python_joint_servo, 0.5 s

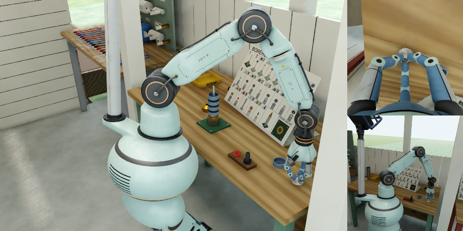R joints 58 45 105 16 27 -136, 228 -422 32, 0 0 -100, 43 90 0, 10, tips 0 -12 146, 12 7 146, -12 7 146. Torso joints 274. Base. Camera -788 -853 880, 60 63 -49, 70 -71 -6
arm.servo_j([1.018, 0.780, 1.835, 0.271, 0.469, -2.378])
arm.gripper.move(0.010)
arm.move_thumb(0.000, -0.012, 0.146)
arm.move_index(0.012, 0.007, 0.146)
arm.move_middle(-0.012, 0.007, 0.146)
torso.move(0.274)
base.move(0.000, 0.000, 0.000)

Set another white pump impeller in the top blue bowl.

arm.servo_j([0.936, 0.608, 1.995, 0.256, 0.470, -2.283])
arm.gripper.move(0.000)
arm.move_thumb(0.000, -0.005, 0.143)
arm.move_index(0.002, 0.000, 0.140)
arm.move_middle(-0.002, 0.001, 0.140)
